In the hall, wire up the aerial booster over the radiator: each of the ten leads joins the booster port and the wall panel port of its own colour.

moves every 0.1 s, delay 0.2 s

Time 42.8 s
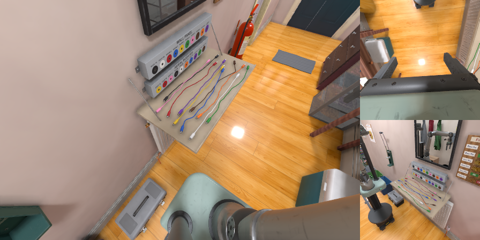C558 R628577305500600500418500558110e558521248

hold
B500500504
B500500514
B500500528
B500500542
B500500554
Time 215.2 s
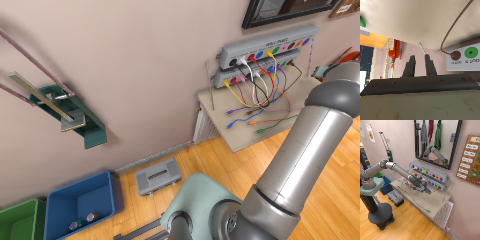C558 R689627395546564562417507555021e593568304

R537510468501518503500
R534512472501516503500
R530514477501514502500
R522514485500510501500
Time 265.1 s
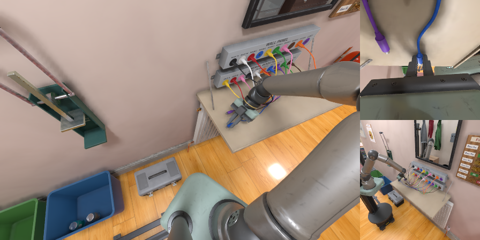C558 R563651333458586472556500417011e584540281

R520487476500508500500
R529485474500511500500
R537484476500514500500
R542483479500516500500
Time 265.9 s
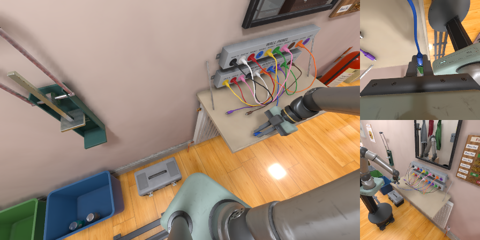C558 R590638316451587490521501402011e584531261

R534485506501518500500
R531485511501518500500
R528485515501518500500
R525485520501518500500
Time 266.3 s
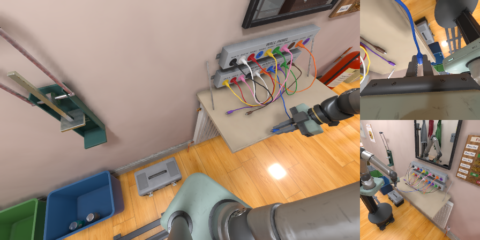C558 R606631319450587505494502400011e587531258

R522485523501518499500
R518486527501518499500
R513485531501518500500
R510485535501518500500
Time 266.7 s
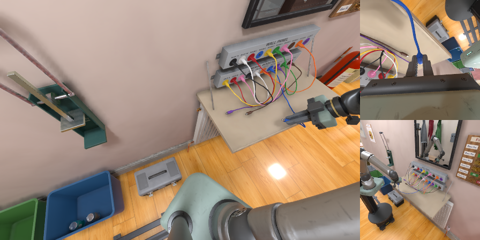C558 R616624329454587520467504406011e589532258

R507485538501518499500
R503485541501518499500
R499485545501518499500
R495484548502518499500
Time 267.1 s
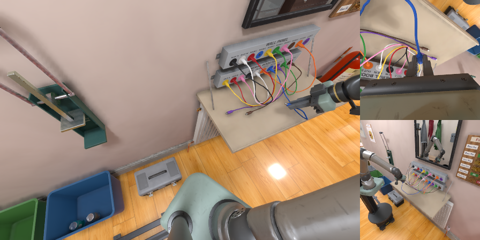C558 R619618346462587532442505418011e588533262

R491484549502518499500
R488485549501517499500
R486486549501515499500
R484487548501514499500
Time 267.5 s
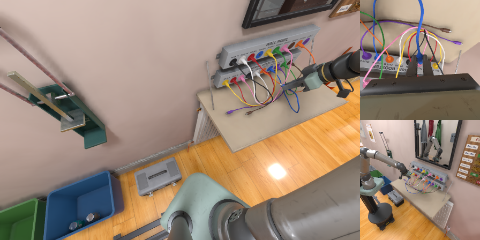C558 R615611368473587542423507437011e584534270

R483488546501513499500e486506524
R484490541501511499500
R485493534501509500500
R490496524501507500500
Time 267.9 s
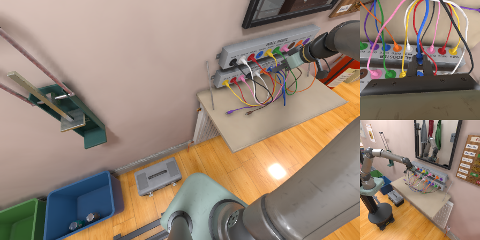C558 R607606387483586547412508453011e579537280

R493498516500505500500
R496498508
hold
hold
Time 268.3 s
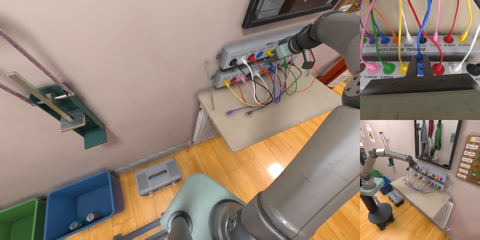C558 R604604395486586549409508460011e577539284

hold
hold
hold
R500501499
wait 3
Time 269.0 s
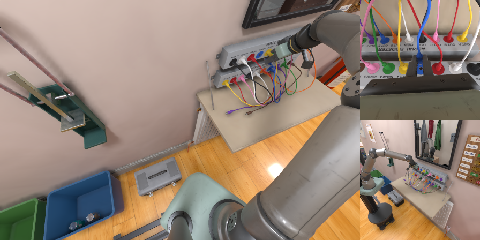C558 R604605395486586549409508460011e577539284

R499500505
R497500509
R495501512500500499500
R494499512
R495500511
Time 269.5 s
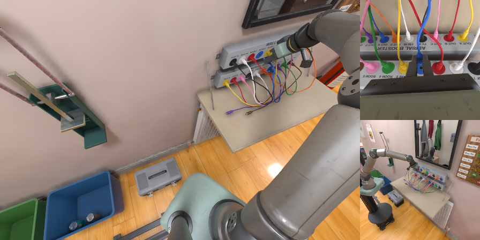C558 R603605397486586548409508460011e577541287

R497500509
R497500507
R497500506
R498500505
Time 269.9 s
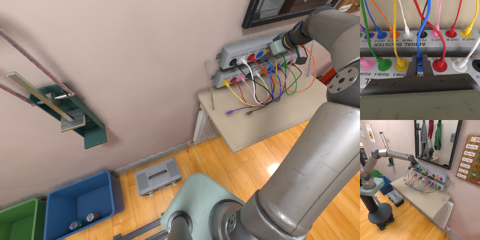C558 R601605402487586549409509460011e576543290

R498500504
R497500504
R495500506
R494500509
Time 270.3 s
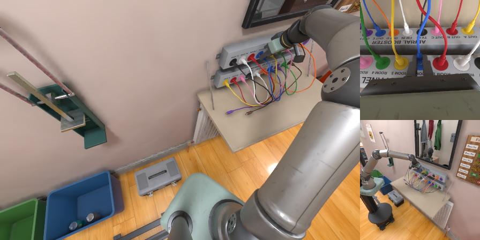C558 R600605404487587548409509460011e576544291

R492500510501500501500
R491500511
R490500512
R490500511
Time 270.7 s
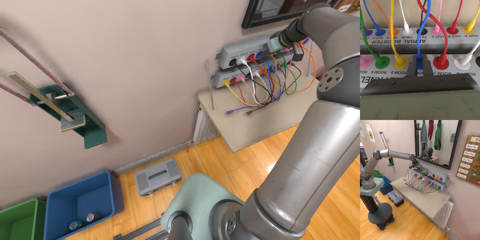C558 R599605405488587547409509460011e575545294

R491500509
hold
hold
R496500504
R500499500
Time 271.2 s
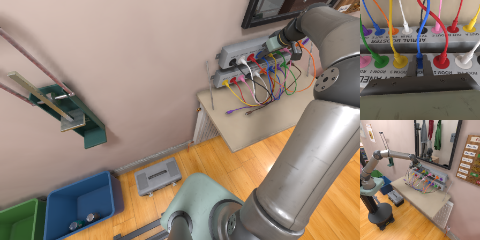C558 R599605406488587547408509461011e575545294

R501499499
R500499499
hold
hold
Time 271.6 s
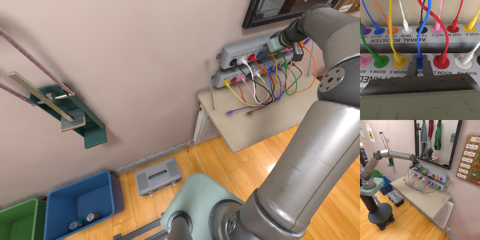C558 R599605405487586549409509460011e576545292

R500499499500500500510
hold
hold
hold
R500496498500499500500
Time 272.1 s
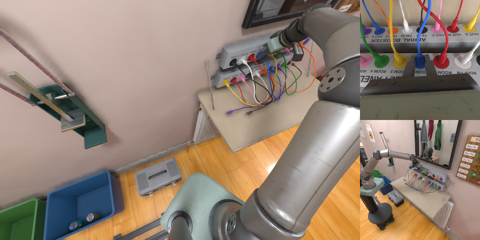C558 R600604405487586549409509460021e576544292

R500489494500497500500
R501485488501494501500
R502485480501490502500
R504489473500487502504
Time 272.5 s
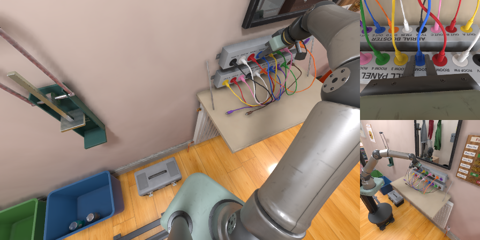C558 R600600403484586549411508456021e577543290

R503495468500484502500
R503502465500482503500
R504507464500482503500
R504511463500482503500
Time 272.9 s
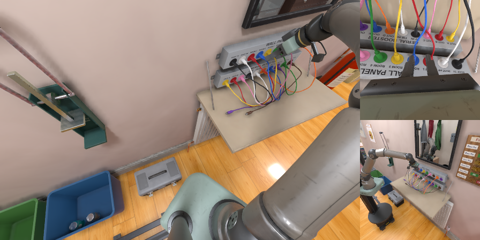C558 R601598389471585544423506436025e582539281

R504513462500481503500
R504515462500481503500
R504517463500482503500
R503519463500482503500
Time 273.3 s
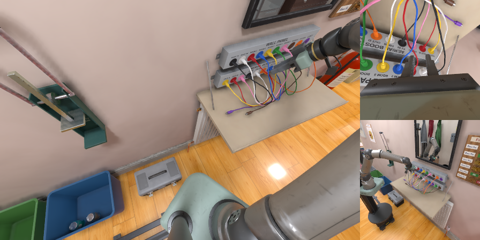C558 R603604373456583534444504417025e587538274

R503521463500482503500
R504523463500482502500
R504524463499481502500
R503525465499481503500
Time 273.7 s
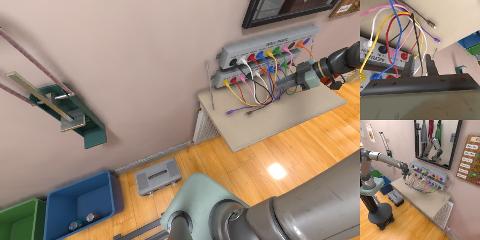C558 R605613356445581521468503405025e592538270

R502527466499482503500
R501529468500482502500e509507502
R499530471500482502500
R497530477499484502500
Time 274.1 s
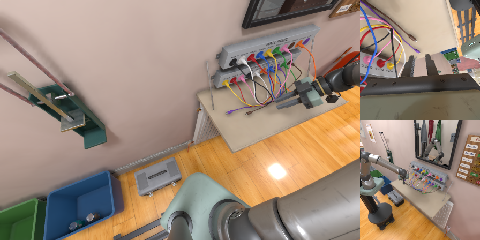C558 R606624341439579504496501400025e597541270

R495528484499486502500
R493524493499489502500
R493518500499492501500
R495511502500495500500
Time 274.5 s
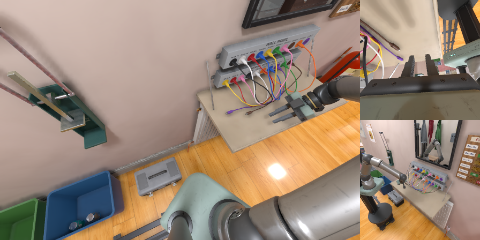C558 R604637334437577489517501402025e602546273

hold
hold
R500500500
hold
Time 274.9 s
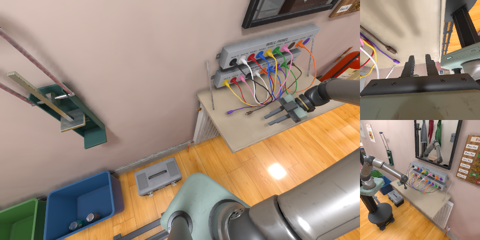C558 R603639334437577486522501402025e602547274

R498501503
R494504508
R489508513
R485511518
R484511520
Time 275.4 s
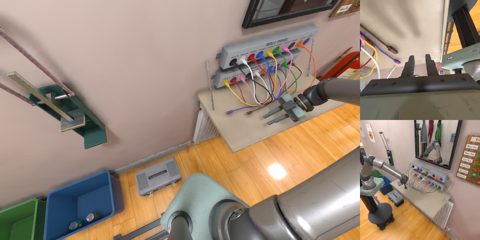C558 R601641336437577487522501402025e602549277

R486510519
R489508516
R492504514
R494501513
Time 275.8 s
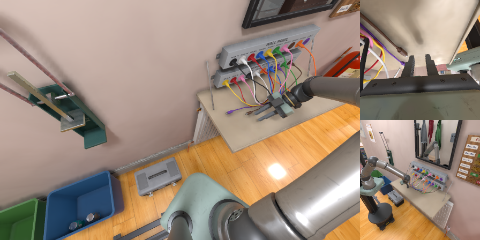C558 R594645344437577486522500402025e602552282

R495501513
R495501513
R495501512
R497502509
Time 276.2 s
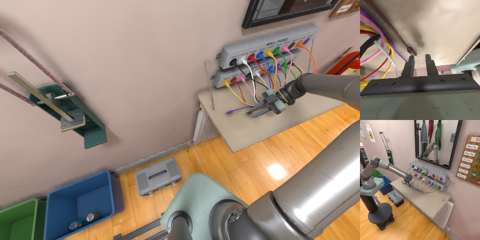C558 R592646350437577486522501402025e602555286

R498504504
R499505501
R500507500
R501508500
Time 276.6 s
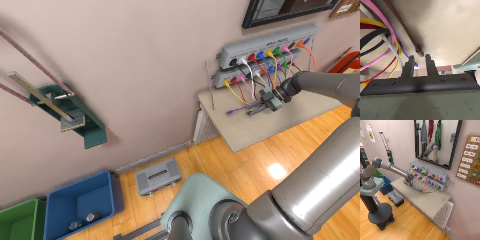C558 R590647353437577486522501402025e602557288

R500508500
R500506500
hold
hold
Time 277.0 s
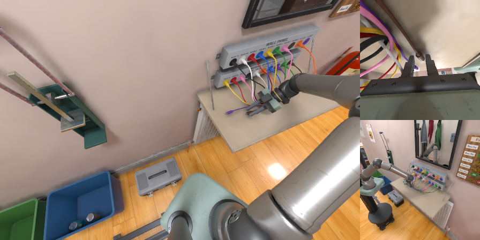C558 R590651354437577487522501402025e602558289

R500501500500500500475
hold
hold
hold
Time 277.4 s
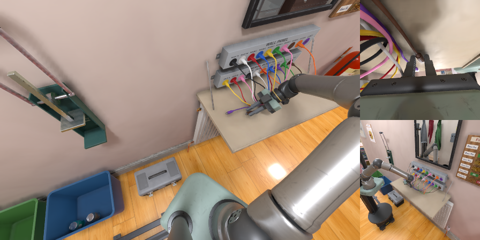C558 R590651353437576486522500402013e603558289

hold
hold
R503499494500501500500
R506496486
R512492477500502500500
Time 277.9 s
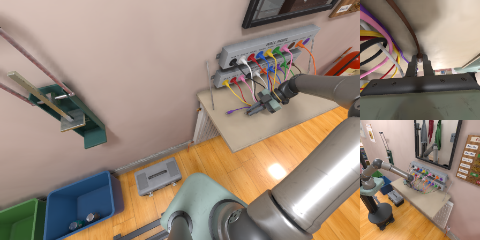C558 R591651352437576487521500402013e603558288

R517490473501504500500
R525489469501506500500
R532488467502507500500e502483473
R538486470503509499500
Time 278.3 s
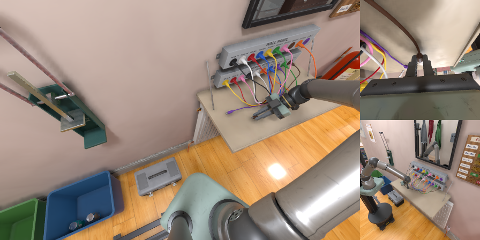C558 R599647341436577491515501401013e604551278

R542485476504511499500
R545485482504512499500
R547484489505513499500
R548483497507515499500
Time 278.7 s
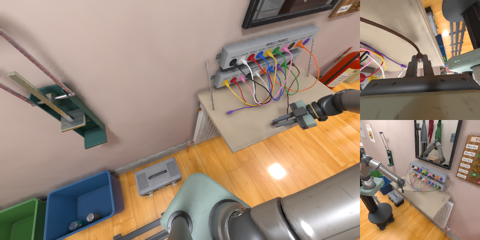C558 R617640330437578506499507400012e606547267

R548483503508516498500
R545483511508516498500
R540483518508516497500
R536483525508516496500
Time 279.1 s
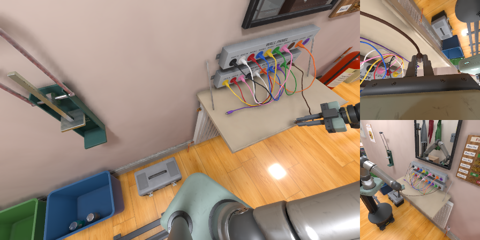C558 R638633332443577529477518405012e611548260

R533483529508516496500
R528484535508516496500
R524483539508516496500
R519482544508516495500
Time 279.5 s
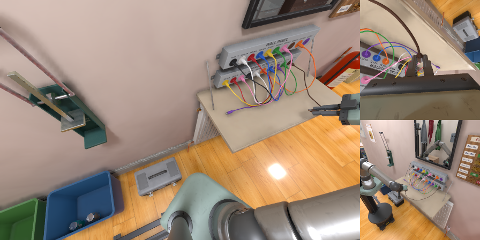C558 R652625344457575550456531416012e613550260

R516483548508516494500
R510483551507515494500
R506483552506515494500
R501484553506514494500
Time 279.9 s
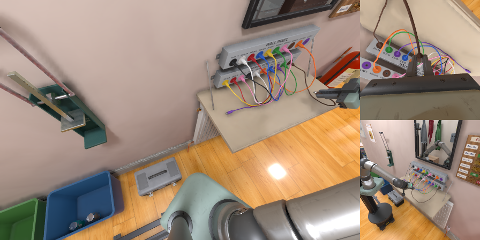C558 R659618365476571566441543432012e611550266

R498485552506513494500
R495486552506512494500e483500526
R492486551505512494500
R488487551504511494500
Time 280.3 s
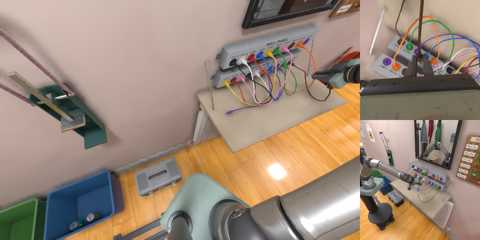C558 R659611387495566575433554449012e605551276

R487488548504510495500
R487490542503509495500
R488492534502507496500
R490495525502505497500
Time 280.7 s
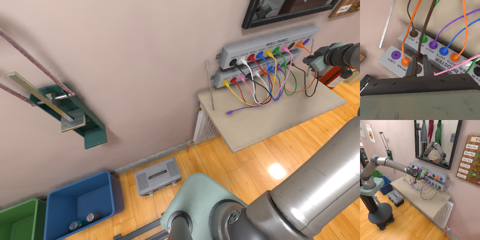C558 R654606408512561578430561463012e597553288

R494498517501504498500
R496499509
hold
hold
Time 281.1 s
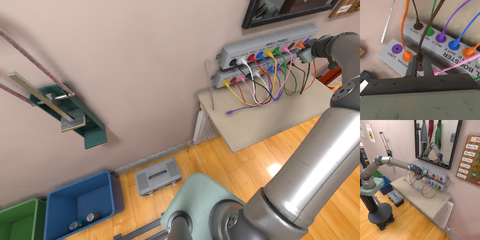C558 R651604416518560578430564468012e592555294

hold
hold
R498500504
R496501509
R495501512
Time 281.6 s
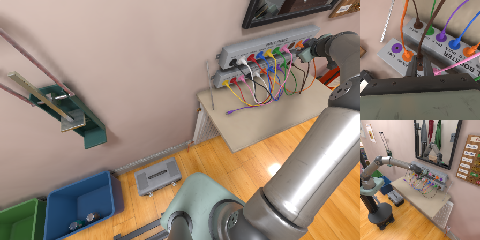C558 R650604417518559578430564468012e592555295

R496500512
R496500511
R496501509
R496500507501500500500
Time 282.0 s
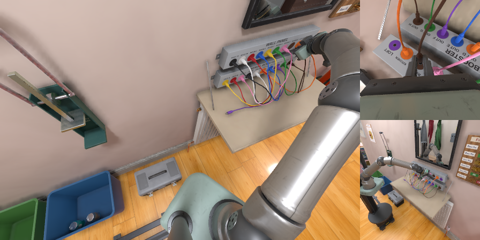C558 R648605421518560578430564468012e591559299

R498499505
R498499505
R497500505
R496501505
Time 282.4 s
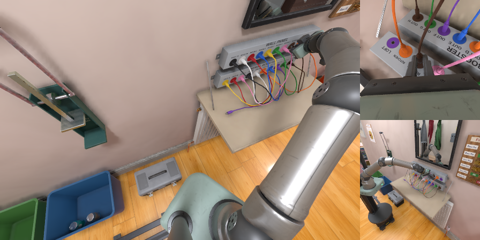C558 R647604424518559579430564468012e590561301

R495500507
R493500510
R491500511
R490500512
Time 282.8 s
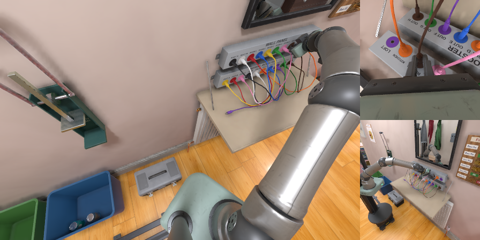C558 R647604426519560578430564468012e589562303

R489500513
R489500511
hold
hold
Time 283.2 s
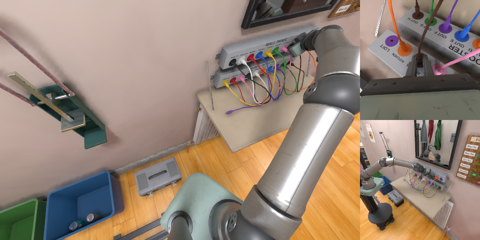C558 R646604427520560578430564469012e588563304

R495500505
R500500500
R500499499
R499499499
hold
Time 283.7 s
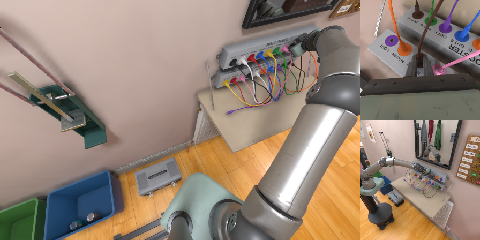C558 R647604426519559578430564469012e589562302

hold
R500500500500500500500 B500500500
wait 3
R500500500500500500510
R500500500500500500509
hold
hold
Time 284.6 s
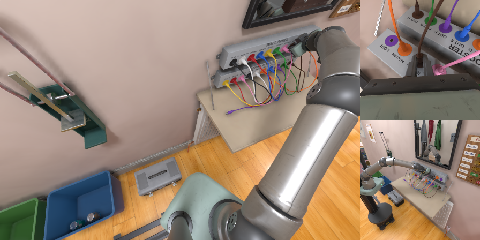C558 R647604426519559578430564469023e590562302

R499498497500499500500
R495494491499497501500
R492491483499496502500
R487490474499493504500
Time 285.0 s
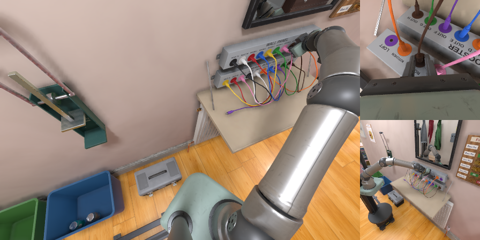C558 R646604425518559579430564468021e590560300

R483491465498490505504
R478493458497486506500
R473496455497484507500
R473499453496483508500
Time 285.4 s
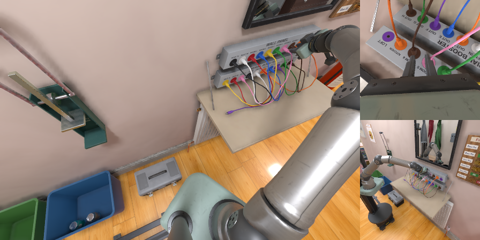C558 R640600412505562579431559458025e593549287

R472502453495483508500
R472506454495483508500
R472508455495483507500e500490480
R473511457494483507500
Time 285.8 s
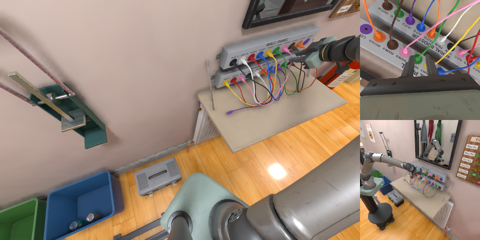C558 R628600392479565573438549438025e595541272

R472513459493483507500
R472515459493483507500
R472517459493483506500
R472519461493483505500
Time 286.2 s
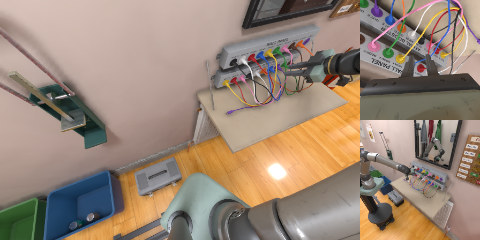C558 R616604373456568559452537421025e595538266

R471521463492483505500
R471523464491483505500
R471525465491483505500
R470527467492483504500
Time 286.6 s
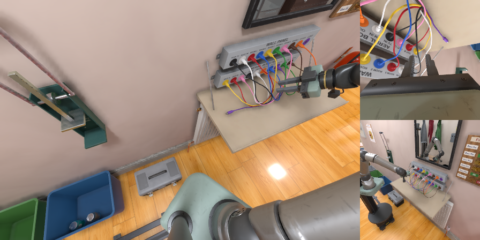C558 R604613356439569538471525408025e595537263

R469529470492483503500
R468532473491483503500
R467533479491484502500
R465534490491485502500
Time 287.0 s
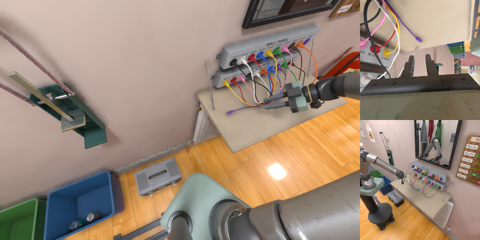C558 R590625342428569513495512401025e597539266

R467529503493488501500
R475518517496493500500
R482507524498497500500e497511523
R488502522
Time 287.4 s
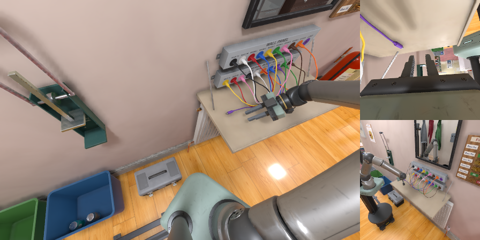C558 R576638339426567490514501401025e598546277

R493501515
R498500507
hold
hold
